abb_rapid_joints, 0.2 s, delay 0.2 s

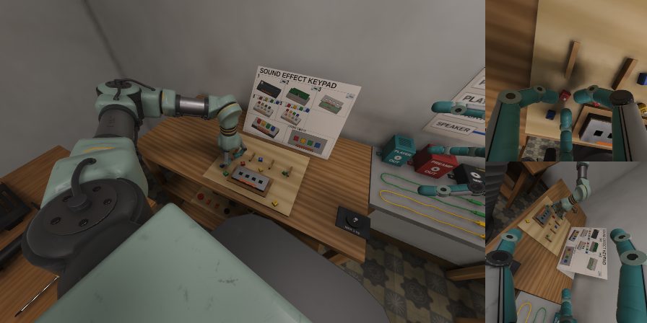R joints 69 46 -39 106 141 -89 61, 479 -106 341, 6 87 -49, 90 16 40, 142, tips 0 -82 147, 71 41 147, -71 41 147. L joints 81 65 -98 108 -126 91 -19, 438 374 25, 1 1 -100, 81 -59 0, 26, tips 0 21 133, 18 -11 132, -18 -11 133. Torso joints 299. Base. Camera 87 47 570, 51 39 -76, 60 -80 0
T_ROB_R: MoveAbsJ [69.3,46.0,-38.8,106.0,141.0,-88.9,61.5], vmax, fine, tool0;
T_ROB_R: g_MoveTo 142.1;
T_ROB_R: Set_thumb [0.0,-81.8,146.7];
T_ROB_R: Set_index [70.7,40.8,146.7];
T_ROB_R: Set_middle [-70.7,40.8,146.7];
T_ROB_L: MoveAbsJ [81.5,65.3,-97.6,107.8,-126.2,91.1,-19.0], vmax, fine, tool0;
T_ROB_L: g_MoveTo 25.9;
T_ROB_L: Set_thumb [0.0,20.7,132.8];
T_ROB_L: Set_index [18.3,-10.6,132.2];
T_ROB_L: Set_middle [-18.2,-10.5,132.8];
Set_torso [298.6];
Set_base [0.0,0.0,0.0];

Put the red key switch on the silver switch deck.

T_ROB_L: MoveAbsJ [80.2,65.0,-97.6,107.1,-126.4,89.9,-18.2], vmax, fine, tool0;
T_ROB_L: g_MoveTo 26.3;
T_ROB_L: Set_index [18.5,-10.8,132.4];
T_ROB_L: Set_middle [-18.5,-10.6,132.9];
Set_base [0.0,-0.1,0.0];
